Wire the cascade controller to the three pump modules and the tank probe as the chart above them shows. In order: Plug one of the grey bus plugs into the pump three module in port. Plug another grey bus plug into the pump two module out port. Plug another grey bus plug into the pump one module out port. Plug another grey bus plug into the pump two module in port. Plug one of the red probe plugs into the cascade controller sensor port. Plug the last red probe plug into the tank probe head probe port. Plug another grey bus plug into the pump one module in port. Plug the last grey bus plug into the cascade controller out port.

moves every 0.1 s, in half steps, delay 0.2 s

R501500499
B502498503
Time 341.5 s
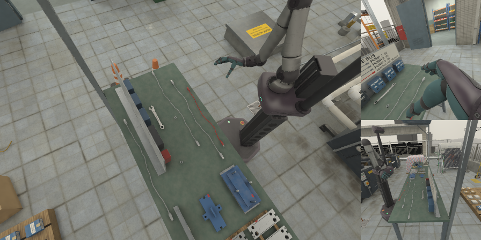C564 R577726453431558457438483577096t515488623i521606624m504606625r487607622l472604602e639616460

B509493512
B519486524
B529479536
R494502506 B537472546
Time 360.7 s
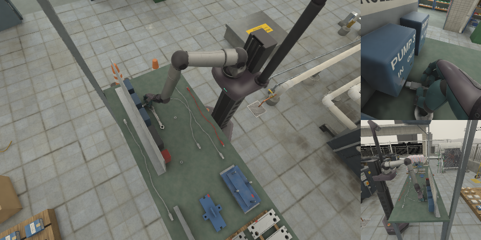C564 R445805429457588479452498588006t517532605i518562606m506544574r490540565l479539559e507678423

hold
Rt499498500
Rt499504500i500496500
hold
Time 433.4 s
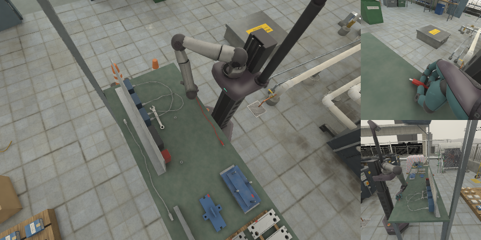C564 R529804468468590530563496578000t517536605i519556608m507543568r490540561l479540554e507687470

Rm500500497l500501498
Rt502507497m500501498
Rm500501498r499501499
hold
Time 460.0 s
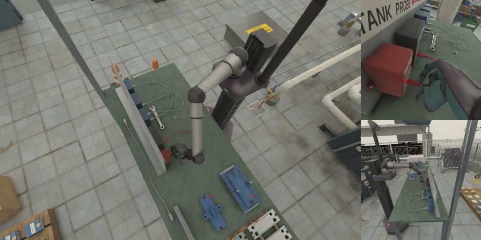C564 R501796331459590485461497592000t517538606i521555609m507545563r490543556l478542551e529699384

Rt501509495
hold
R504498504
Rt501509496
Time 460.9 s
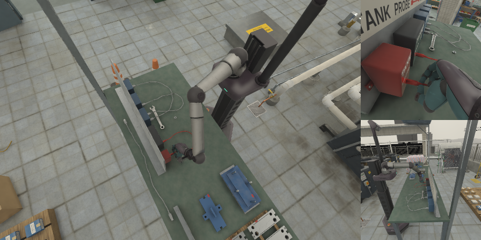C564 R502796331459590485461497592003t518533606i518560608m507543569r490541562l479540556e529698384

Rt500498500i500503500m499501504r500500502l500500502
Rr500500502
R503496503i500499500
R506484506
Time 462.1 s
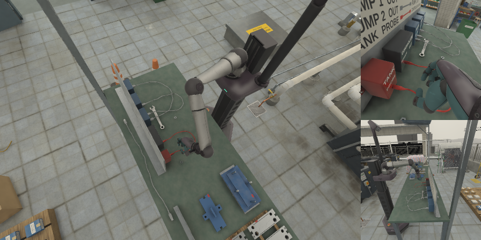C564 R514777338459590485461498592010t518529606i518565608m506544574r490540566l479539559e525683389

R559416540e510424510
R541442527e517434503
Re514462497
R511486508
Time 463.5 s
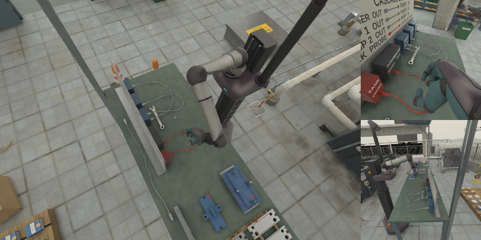C564 R522761345453587484461496592010t518529606i518565608m506544574r490540566l479539559e527668391

R442464516479494552500
R436454516472492559500
R435444514467486564500
R435432511460482568500e524464493
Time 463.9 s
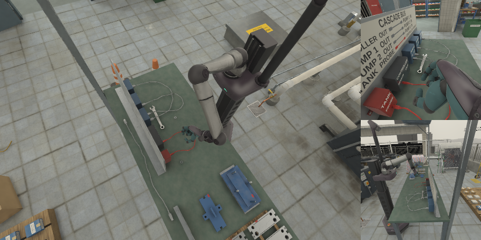C564 R513756346434570475460495592010t518529606i518565608m506544574r490540566l479539559e528664391

R439422510455474568500e530458493
R446414508449468568500e533454493
R456408507443460565500e531456494
R469404506439452561500e533460493
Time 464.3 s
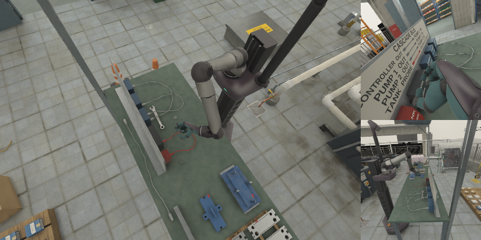C564 R502743347418535454451499587010t518529606i518565608m506544574r490540566l479539559e532658390

R483402503435444557500e530466493
R501406499432434548500e530474490
R518414490435424540500e525482489
R537424480443416528500e525484489
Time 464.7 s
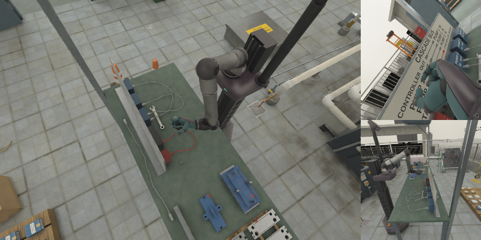C564 R499727346431490428428505569010t518529606i518565608m506544574r490540566l479539559e537652389

R551434466458410517500e528478492
R564444453476408510500e533468496
R576456443497410508500e535460501
R583470442516414510500e535456507
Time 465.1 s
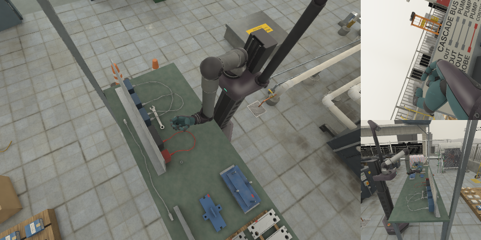C564 R508714339477462411403507522010t518529606i518565608m506544574r490540566l479539559e541649388

R586486448533420516500e537454511
R583506459547426524500e535452513
R574524475557432534500e534454514
R562542492564438544500e531458517
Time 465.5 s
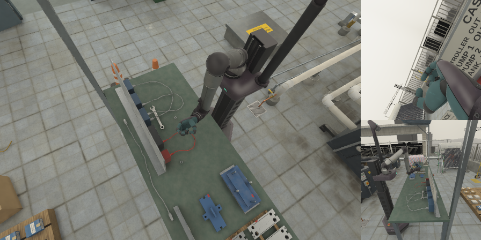C564 R523712330520477405402499480010t518529606i518565608m506544574r490540566l479539559e547642389

R551556511568444551500e530460518
R538566530569448555500e530462518
R528570548568452557500e527464518
R516570564565454557500e527466518
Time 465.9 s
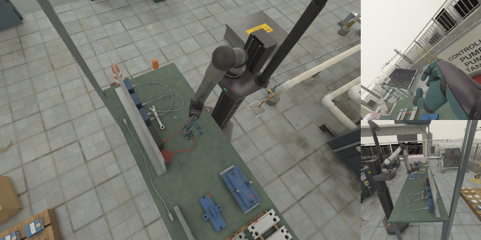C564 R531721330546513412413490453010t518529606i518565608m506544574r490540566l479539559e552636391

R504566575562458554500e525468517
R494560582557462551500e524472518
R487552586552464547500e523474517
R483546585547468544500e520478514
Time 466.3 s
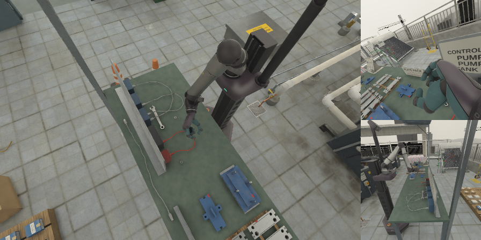C564 R533733341554554436430487430010t518529606i518565608m506544574r490540566l479539559e555631394

R480538582542470540500e518480513
R477530576538474535500e516482510
R479524569533478530500e513484510
R480516557525484523500
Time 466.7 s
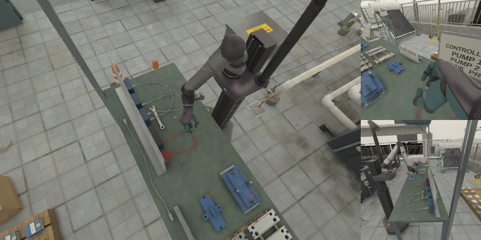C564 R529742356547580463447492416010t518529606i518565608m506544574r490540566l479539559e558628396

R486512545520488517500
R492506531513492513500
R494504520
hold
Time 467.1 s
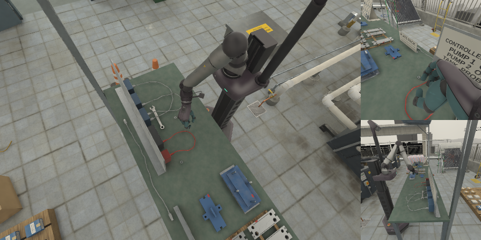C564 R527744362541587474452497412010t518529606i518565608m506544574r490540566l479539559e560626397

hold
hold
hold
B500501500
B502507500
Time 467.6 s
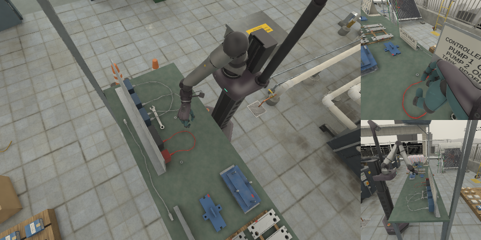C564 R526745363540588476453497412010t518529606i518565608m506544574r490540566l479539559e560626397

B505516500
B509527500
B512537500
B514545501
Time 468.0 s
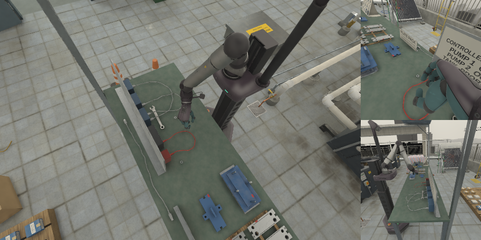C564 R528744358540588475453497412010t518529606i518565608m506544574r490540566l479539559e561626391

B516551501
R503498500 B518557501
B519562500
B520565500
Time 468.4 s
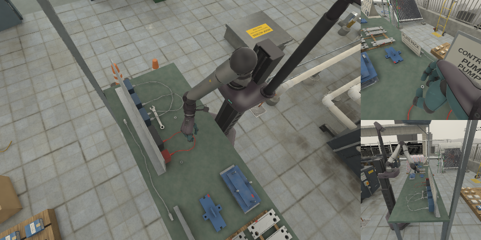C564 R532744336540588476453497412010t518529606i518565608m506544574r490540566l479539559e566626369

B521566500
B521566501
B520565501
B519562501
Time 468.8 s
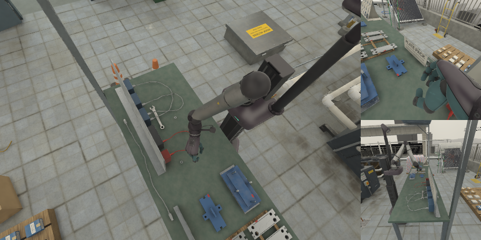C564 R540744303540588476453497412010t518529606i518565608m506544574r490540566l479539559e572626340

B518557500
B517551500
B515544500
B512537500
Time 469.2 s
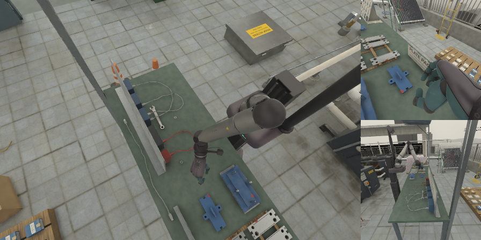C564 R545744281540588476454497411010t518529606i518565608m506544574r490540566l479539559e578626315

B508528500
B505518500
B502508501
hold
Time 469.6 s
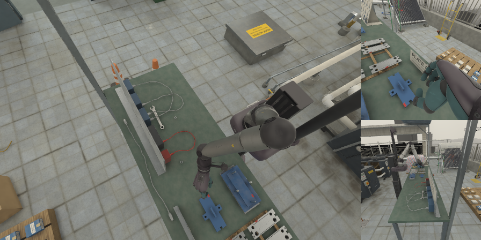C564 R548744267540588476454497411010t518529606i518565608m506544574r490540566l479539559e581625302

hold
hold
hold
R484506490
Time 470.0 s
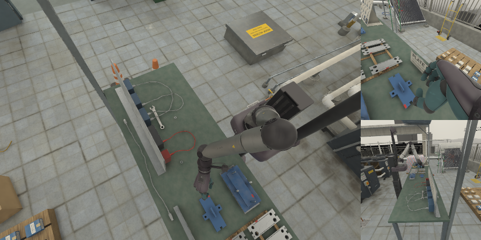C564 R547744268540588476454497411010t518529606i518565608m506544574r490540566l479539559e581626302

R463514480
R432526463
R409536449
R394542439
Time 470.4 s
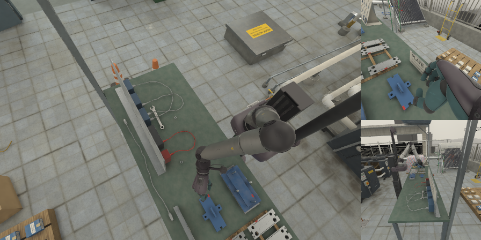C564 R541747264540588476454497411010t518529606i518565608m506544574r490540566l479539559e578629300

R387546435
R385548434e438590463
R385550434e438596466
R387556435
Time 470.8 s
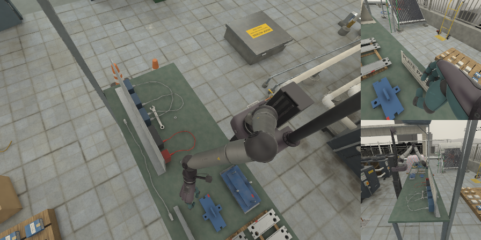C564 R526753255541588476454498411010t518529606i518565608m506544574r490540566l479539559e568640294

R391566439t499497500i499503500
R398580446
R407594455
R418608466t500499500
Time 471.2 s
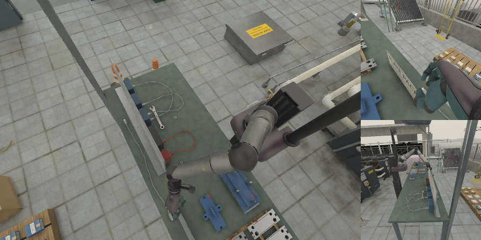C564 R507765244541588477454498411013t517527606i517567608m506544574r490540566l479539559e558657290

R431620476
R448626487
R462624496
R475606503
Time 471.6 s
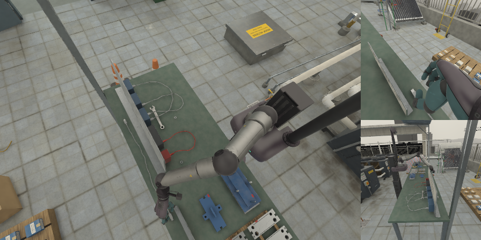C564 R497781240541588477454498411014t517526606i517568608m506544574r490540566l479539559e549678291

R484582507
R494550506
hold
R500508503
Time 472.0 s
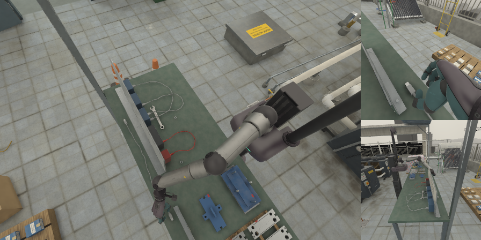C564 R493795240541588476454497411014t517526606i517568608m506544574r490540566l479539559e545692293

hold
hold
hold
R514510497
R527522490
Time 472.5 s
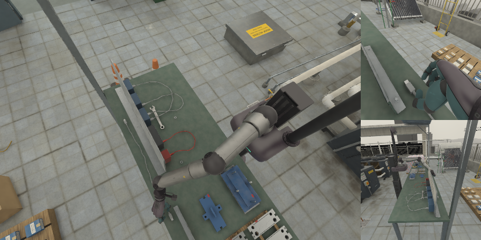C564 R493797240540588476454497411014t517526606i517568608m506544574r490540566l479539559e545693294

R535536487
R533542487
R524542493
R516540496500498500500
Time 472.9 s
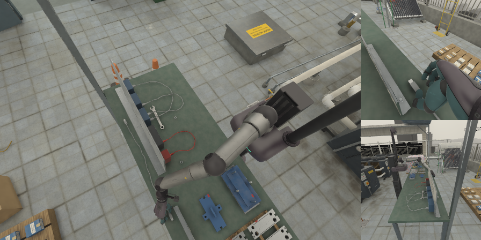C564 R497801238540588476454497411014t517526606i517568608m506544574r490540566l479539559e546695292

R508528500
hold
hold
hold
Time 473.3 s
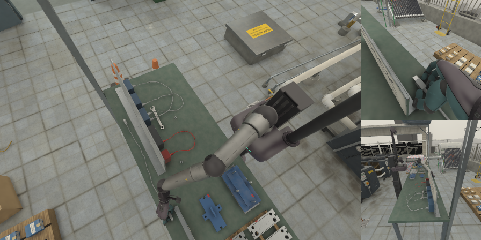C564 R499806237541588476454497411014t517526606i517568608m506544574r490540566l479539559e546699292

hold
Rt500505500i500495500
hold
Ri501495500
Ri501495500
Ri501495500
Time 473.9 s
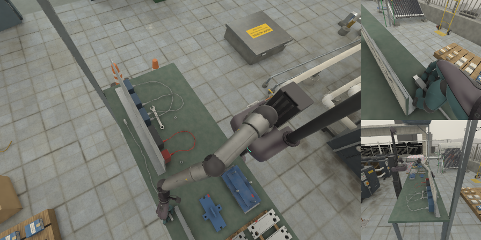C564 R499807237541588477454497411008t518530606i518564608m506544574r490540566l479539559e546700292

R501500501t500500499i500497498
Rt500507497i501492495m500500498r500500498l500501498
Rt501514493i502487491m501500497r500500497l500500497
R501496501t501509497i502492496m501500497r500500497
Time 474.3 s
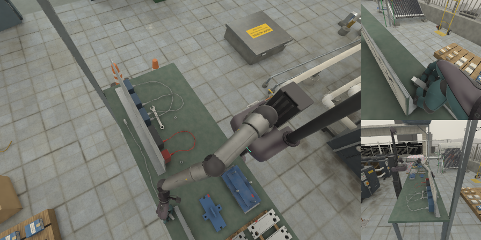C564 R499807237541588477454497411006t518531605i518561607m506544574r490540566l479539559e546700292

R501490501t501507498i501493498m500500497r500500497l501500498
R501482501m500500497r500500497l501501498
R501466501i501492497m500500497r500500497l501501498
R501456501t501508496i502491496m500500497r500500497l500500498
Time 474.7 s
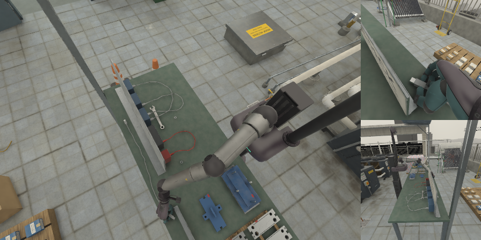C564 R499806237541588476454497411003t518533606i518560608m506544569r490540562l479540556e547699292

R501462504
Rm500500497r500501497l500500498
R501490504
hold
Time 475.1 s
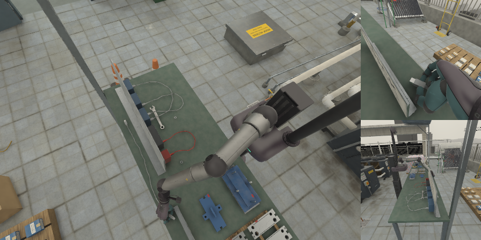C564 R499801237541588476454497411003t518533606i519559608m506544566r490540559l479540553e547694291

Rt501508496m500501498r500501499l500501499
hold
R500494503
R501474501497502500500r499501499l500501499
R501448499496506499500
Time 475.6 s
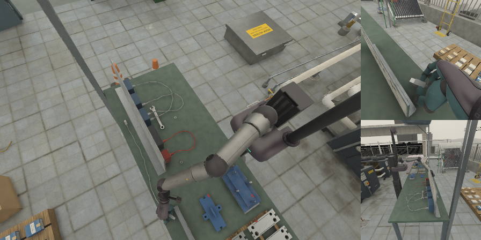C564 R499800237541588476454497411004t518533606i519560608m507545563r490542557l478541552e547693291

R504412496493508499500
R506384494490512499500
R507366496490514499500
R507366499486518497500
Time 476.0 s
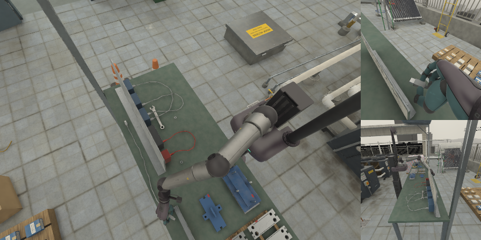C564 R499790236540587472451495413004t518533606i519560608m507545563r490542556l478542551e548683290

R507382504482526496500
R506402508476534496500
R507418513472538494500
R507426513470542493500
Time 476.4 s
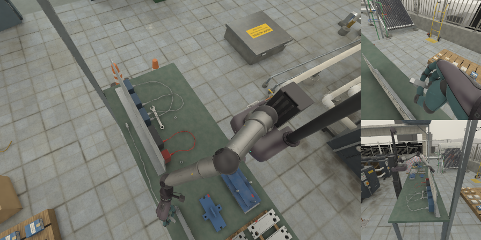C564 R500771236537584460440488421004t518533606i519560608m507545563r490542556l478542551e552666292

R508428514469542494500e514440520
R508430514469542494500e518446516
R511430514469542494500
R508430514469542494500
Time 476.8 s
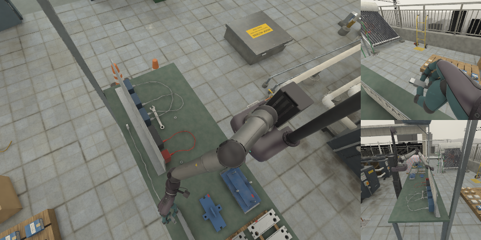C564 R501758237526573437422477441004t518533606i519560608m507545563r490542556l478542551e554656295

R508430514469544494500
R508432514469544494500
R511432514467544493500
R511432514467542493500t502508496r500501500
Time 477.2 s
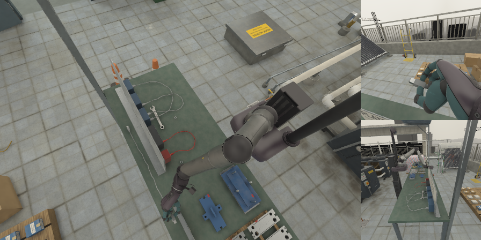C564 R501748237513562423412472462004t518533606i519560608m507545563r490542556l478542551e557648297

R511430514469542494500
R510432513469542494500e535464499
R511432511469544494500
R511432511469544494500t502510495i501489494
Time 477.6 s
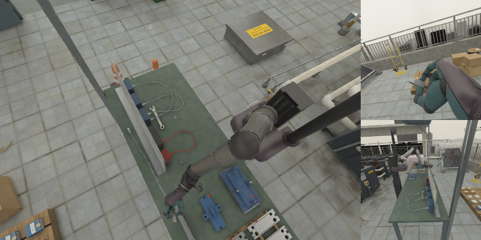C564 R502735239494546412405472492004t518533606i519559608m507545563r490543556l478542551e562642299

R511432511469544494500t502512494i502487493
R510432513469544494500t502514493i503486492
R508432511469544494500t502512494i502487493r500500499
R508434511469544494500t502511495i501489494m500501499
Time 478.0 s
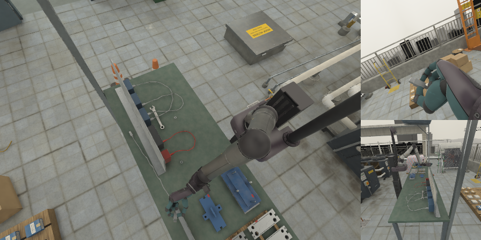C564 R503726240476534409405474515003t518533606i519559608m507545563r490543556l478542551e568636298

R508432511467542493500t501510495i502490495
R507434513469542494500t501512494i502489494
R504432513469542494500t501509496i502491496
R504434513469544494500
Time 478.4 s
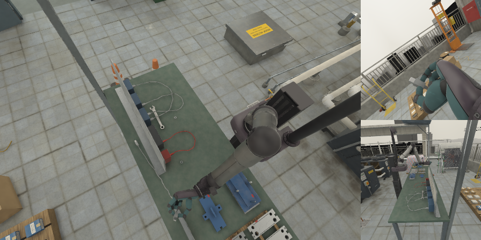C564 R503715241456519412410482540004t519533606i518559608m507546562r490543556l478542551e573632299

R501432513469544494500i502491495
R501430513470542493500t501510495i501490494
R494410520475536489500t501509496i501491495
R490390527482526484500
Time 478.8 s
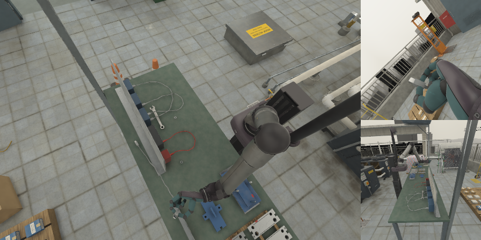C564 R503703243436506424424495564004t519533606i518559608m507546562r490543556l478542551e578628301

R482370535489518480500
R476360541493512476500
R469356545496510476500
R466356545496508476500
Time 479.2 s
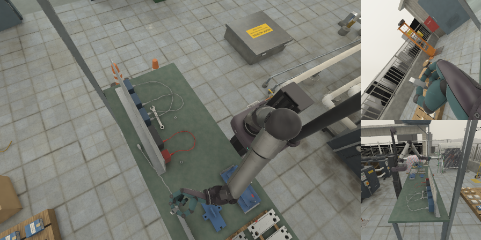C564 R499684248428509431431507572004t519533606i518559608m507546562r490543556l478542551e585617313

R463356548496508476500
R462358549496508476500
R462360549494508477500
R462368547494508477500
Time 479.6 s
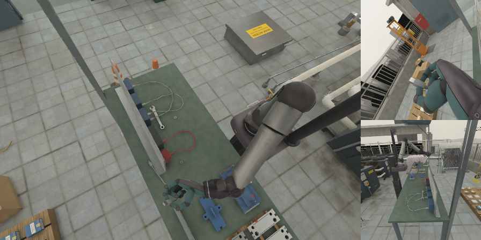C564 R494665255427516434436516575004t519533606i518559608m507546562r490543556l478542551e593609329

R469388540496506482500
R477416531497504486500
R487448521
hold
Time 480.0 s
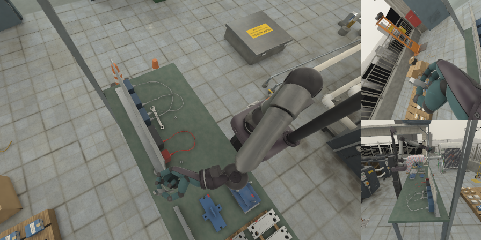C564 R489647261426522436441524577004t519533606i518559608m507546562r490543556l478542551e598606337

R499488507
hold
hold
hold
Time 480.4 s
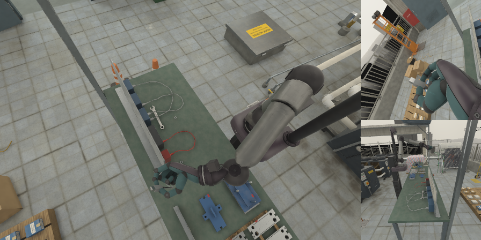C564 R488644262427523436441526577004t519533606i518559608m507546562r490543556l478542551e599606338

hold
hold
hold
R501500507
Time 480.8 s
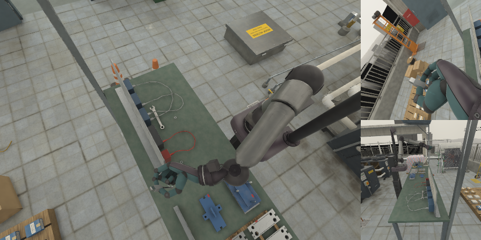C564 R488644262427523436441526577004t519533606i518559608m507546562r490543556l478542551e599606338

hold
hold
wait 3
R501498501 B500499500
R501498499 B499498500
